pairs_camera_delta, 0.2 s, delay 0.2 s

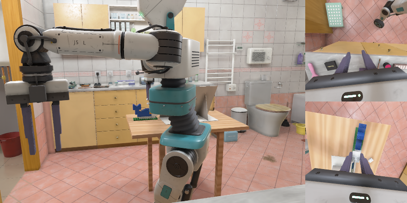R -31 -30 1705, 2 98 18, -19 -18 97, 30. L -267 114 547, 1 98 19, 93 -8 36, 46. Base. Camera 475, -1 -98 -19

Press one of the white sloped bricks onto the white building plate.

R: position x=+2 y=+6 z=+9 rotation rx=+0.7 ry=+1.3 rz=+0.4 grip=-9 | L: position x=+0 y=+0 z=+0
